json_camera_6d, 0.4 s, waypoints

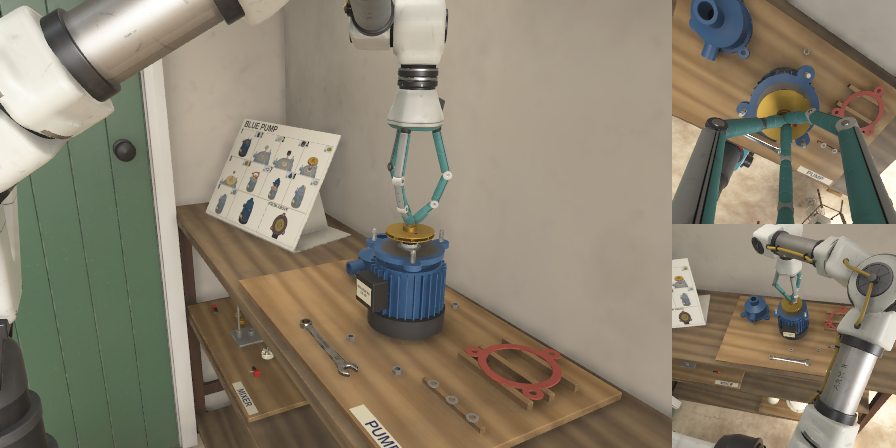R 121 -11 857, -1 95 31, 46 28 -84, 3, tips 0 -6 197, 9 2 198, -5 6 198. Camera 460, 1 -95 -31
{"arm": {"position": [0.121, -0.011, 0.857], "rotation": [0.890, -0.138, 0.435, 0.456, 0.283, -0.844], "gripper": 0.003, "thumb": [0.000, -0.006, 0.197], "index": [0.009, 0.002, 0.198], "middle": [-0.005, 0.006, 0.198]}}

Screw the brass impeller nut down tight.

{"arm": {"position": [0.121, -0.009, 0.857], "rotation": [0.920, -0.116, 0.373, 0.391, 0.293, -0.873], "gripper": 0.000, "thumb": [0.000, -0.003, 0.195], "index": [-0.001, 0.000, 0.194], "middle": [0.000, 0.000, 0.194]}}
